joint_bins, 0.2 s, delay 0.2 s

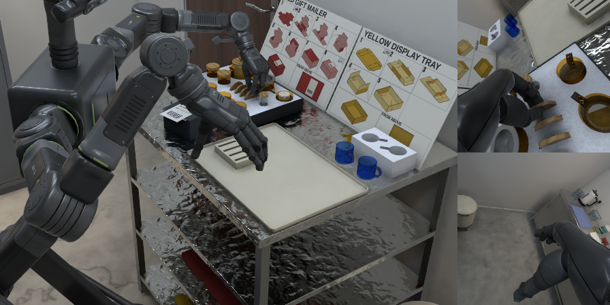R joints 110 63 -58 99 -96 107 -148, 428 -356 415, 0 0 -100, 100 0 0, 96, tips 15 -12 123, 21 106 124, 4 106 125, -13 107 122, -28 104 102. L joints 57 86 -64 66 126 -69 -75, 392 593 71, -1 1 -100, -72 70 1, 3, tips 15 -37 125, 25 -54 126, 7 -56 125, -10 -42 58, -22 -41 52. Torso joints 307. Base. Camera 550 -1325 1036, -10 84 -53, 99 12 0

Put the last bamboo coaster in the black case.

128 128 128 128 128 128 128 255 128 128 128 128 128 128 128 128 128 128 128 128 128 128 128 128 128 128 128 128 128 128 0 128 128 128 128 128 128 128 128 128 128 128 128 128 128 128 128 128 128 128
